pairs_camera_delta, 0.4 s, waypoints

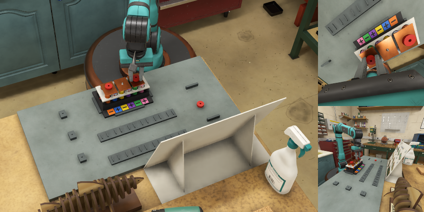R -82 -103 1778, -5 64 77, -99 7 -12, 24. Base. Camera 1411, 5 -64 -77

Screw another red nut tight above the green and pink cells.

position x=+0 y=+0 z=+0 rotation rx=+1.0 ry=-10.5 rz=-12.5 grip=+10 | base forward=+0 left=+0 turn_left=+0.0
